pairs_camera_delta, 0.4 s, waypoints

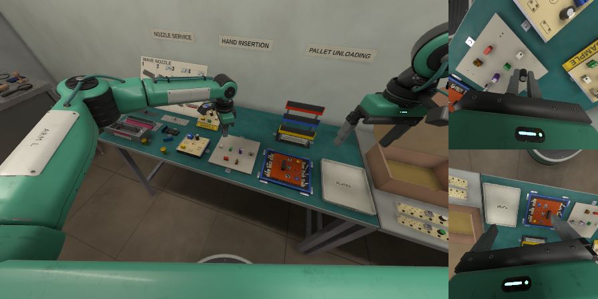R 356 -21 412, 0 67 74, -100 -1 1, 110. L 1 -75 703, 0 66 75, -28 -72 64, 16. Camera 563, 0 -67 -74

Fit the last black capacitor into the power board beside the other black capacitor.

R: position x=+0 y=+0 z=+0 rotation rx=+0.1 ry=+0.1 rz=+0.0 | L: position x=-80 y=+4 z=-3 rotation rx=-0.3 ry=-16.9 rz=-18.8 grip=-5
